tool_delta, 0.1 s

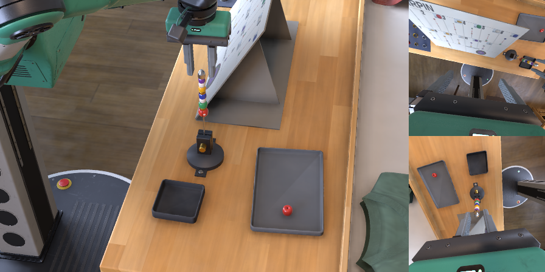R -33 809 1017, 1 100 0, -98 1 19, 30. L -29 682 1262, 0 100 0, -16 0 -99, 110. Camera 1901, -2 70 72, 100 3 0

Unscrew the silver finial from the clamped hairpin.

R501500505500499508500 L500500500500500500500
